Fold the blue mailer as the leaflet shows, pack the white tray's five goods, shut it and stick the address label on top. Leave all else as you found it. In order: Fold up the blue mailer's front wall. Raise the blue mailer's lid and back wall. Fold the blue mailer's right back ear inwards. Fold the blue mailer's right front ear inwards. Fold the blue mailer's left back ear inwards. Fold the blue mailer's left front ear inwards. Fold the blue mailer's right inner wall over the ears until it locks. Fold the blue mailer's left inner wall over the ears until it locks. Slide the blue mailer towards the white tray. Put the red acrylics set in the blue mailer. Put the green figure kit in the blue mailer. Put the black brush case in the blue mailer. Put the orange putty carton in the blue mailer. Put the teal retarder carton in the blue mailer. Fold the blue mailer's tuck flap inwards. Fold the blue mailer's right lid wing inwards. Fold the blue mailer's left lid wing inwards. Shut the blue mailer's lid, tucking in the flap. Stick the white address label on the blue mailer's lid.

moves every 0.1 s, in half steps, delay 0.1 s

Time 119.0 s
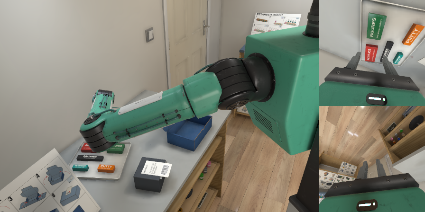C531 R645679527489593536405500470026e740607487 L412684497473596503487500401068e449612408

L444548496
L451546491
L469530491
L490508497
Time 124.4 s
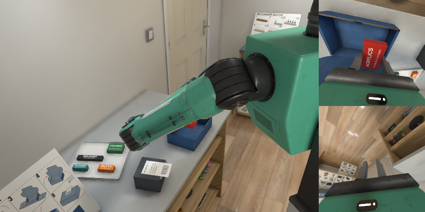C531 R645679527489593536405500470026e740607487 L524679510477596514446500416054e474637439

L559518581e568512577
L544540571
L522564546
L501580520
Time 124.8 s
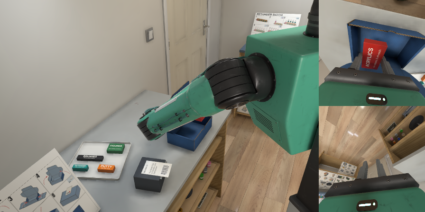C531 R645679527489593536405500470026e740607487 L536685527477596514446500416054e487640451

L489578505
L490568501
L494552499e509508495
L496536497
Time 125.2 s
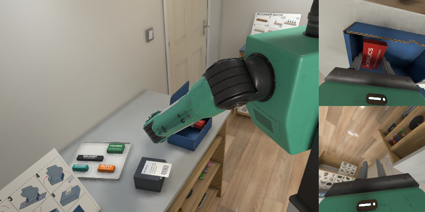C531 R645679527489593536405500470026e740606487 L535702529477596515446500416054e490644449

L498516498500500500500
hold
hold
L498502498500500500514
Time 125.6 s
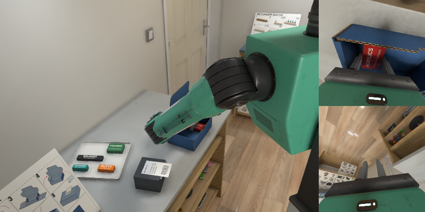C531 R645679527489593536405500470026e740606487 L535704529477596515446500416054e490644449

L498502498500500500509
hold
hold
L501474496
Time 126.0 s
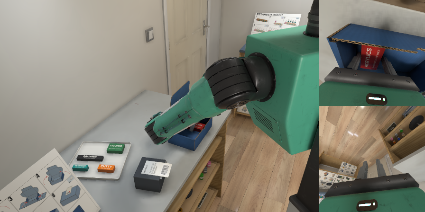C531 R645679527489593536405500470026e740606487 L535705529477596515446500416063e490644449

L501432494
L497404490
L491400480e471472508
L474418454500498500500e456474485
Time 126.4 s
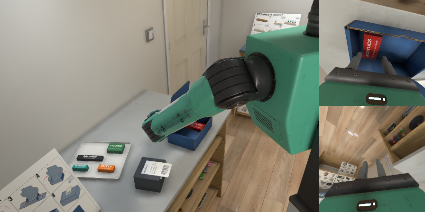C531 R645679527489593536405500470026e740606487 L535687527477596515446500416063e486640450

L449446422
L434474399498496500500
L425488388
L425494388500496500503
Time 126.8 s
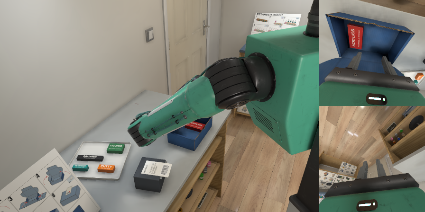C531 R645679527489593536405500470026e740606487 L522679508477596515448500415063e471637434

L425496388500496500500e429462393
L425498388e431448391
L425498388498496500500e436438386
L424496394e444426387
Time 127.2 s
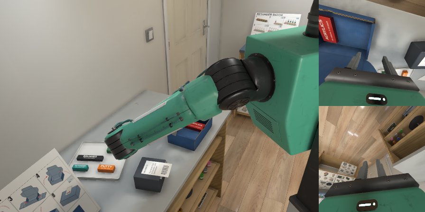C531 R645679527489593536405500470026e740607487 L506679484476596514450500413066e456626409

L418496399500496502500e448408387
L408498426500492500500
L391500468500486500500
L379504509500482500500
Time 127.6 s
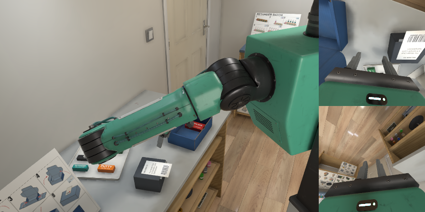C531 R645679526489593536405500470026e740607487 L486678469475596513456500410066e447607389

L377506537500480500500
L382504550500480500500
L383504552500480500500
L386504550500480500500
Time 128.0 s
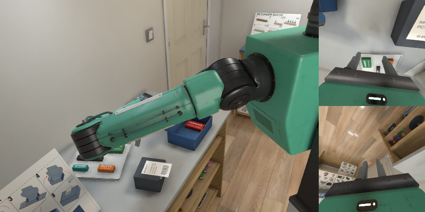C531 R645679527489593536405500470026e740607487 L460680479474596508469500405066e446604389

L386504548500480500500
L388510548500480502500
L396524546500482502500e509530550
L424544533500486502500e512532544
